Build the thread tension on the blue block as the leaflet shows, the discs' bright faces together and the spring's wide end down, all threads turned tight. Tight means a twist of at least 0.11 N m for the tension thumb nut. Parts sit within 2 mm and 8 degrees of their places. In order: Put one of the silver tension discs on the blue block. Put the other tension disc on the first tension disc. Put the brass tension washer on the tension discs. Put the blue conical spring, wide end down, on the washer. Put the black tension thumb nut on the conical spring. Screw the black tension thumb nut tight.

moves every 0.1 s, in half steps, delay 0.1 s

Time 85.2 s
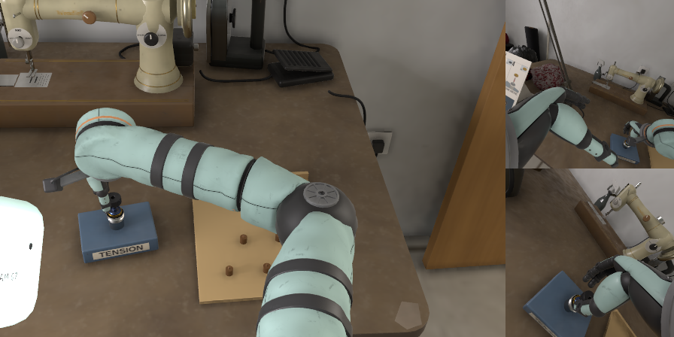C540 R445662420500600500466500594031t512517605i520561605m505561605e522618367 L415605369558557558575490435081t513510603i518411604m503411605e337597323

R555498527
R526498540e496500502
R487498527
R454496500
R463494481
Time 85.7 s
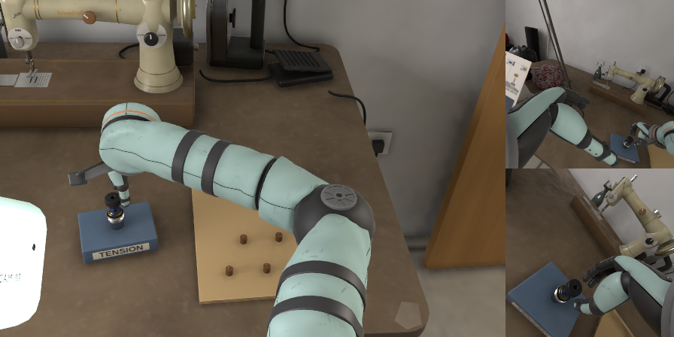C540 R452663425500600499466501594030t513518605i520561606m505561605e525617367 L415605369558557558575490435081t513510603i518411604m503411605e337597323

R497496477
R514496483t508505500
R512496493t502502500
hold
Rt499500500
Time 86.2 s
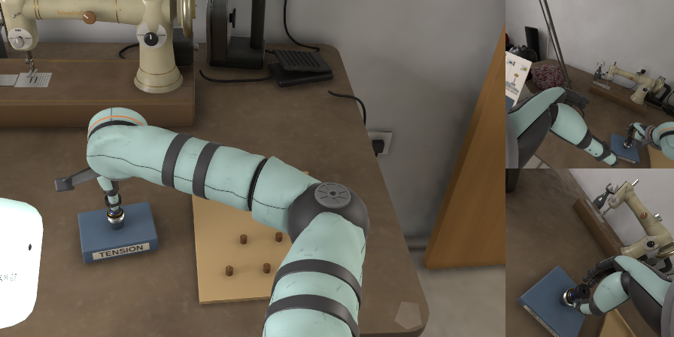C540 R450662422500600500466500594030t514518605i520561605m505561605e525617367 L415604369558557558575490435081t513510603i518411604m503411605e337597323

hold
R501500497500476500500
R503504496500430500500
R504504498500400500500
R503500501501392502500
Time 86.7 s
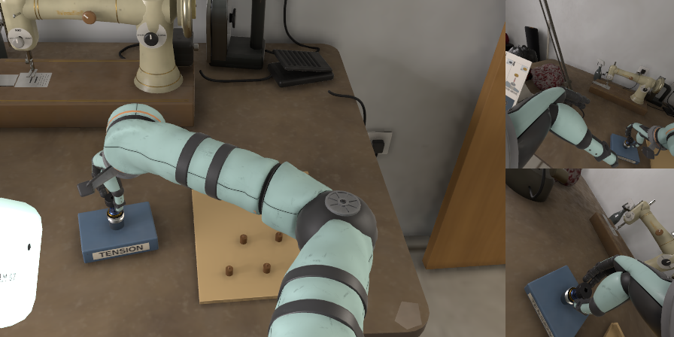C540 R450663422501600499436501577030t513518605i520561605m505561605e528619366 L415605369558557558575490435081t513510603i518411604m503411605e337597323

R500496500500416504500
R499496498499460503500
R500496496
hold
hold
